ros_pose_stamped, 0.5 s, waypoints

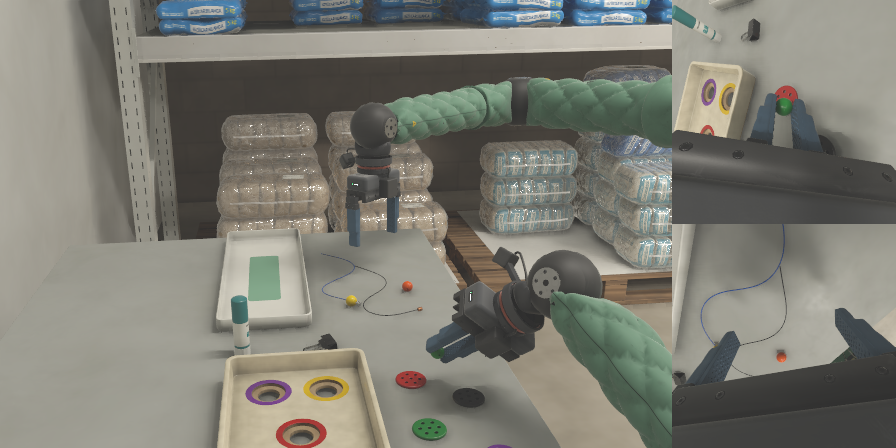R 641 -517 904, 2 6 -100, -82 -57 -5, 110. L 676 -100 878, 51 -57 -64, -75 6 -65, 19. Camera 1042 716 1370, -24 -91 -33, -97 26 -2
right_pose: {position: {x: 0.6405, y: -0.5173, z: 0.9044}, orientation: {x: -0.886, y: 0.463, z: 0.007, w: 0.031}}
right_gripper: {position: 0.1100}
left_pose: {position: {x: 0.6760, y: -0.0996, z: 0.8776}, orientation: {x: -0.542, y: 0.726, z: -0.422, w: 0.038}}
left_gripper: {position: 0.0186}

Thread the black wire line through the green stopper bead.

right_pose: {position: {x: 0.6444, y: -0.5231, z: 0.9013}, orientation: {x: -0.870, y: 0.493, z: 0.001, w: 0.000}}
left_pose: {position: {x: 0.6760, y: -0.1002, z: 0.8775}, orientation: {x: -0.541, y: 0.727, z: -0.421, w: 0.036}}
left_gripper: {position: 0.0000}
